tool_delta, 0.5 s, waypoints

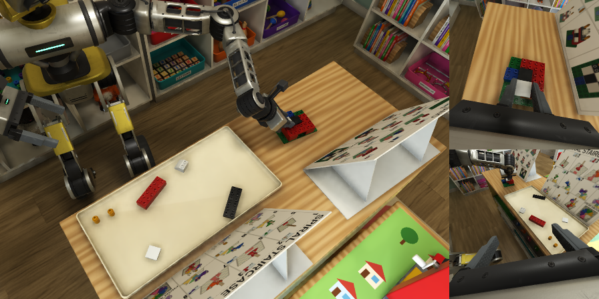R -376 664 496, 82 57 5, 19 -19 -96, 110. L 229 845 675, 64 70 31, 44 0 -90, 31. Camera 902, 3 83 55, 100 -4 0

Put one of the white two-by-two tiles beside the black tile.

R500500500 L497501505500500500469
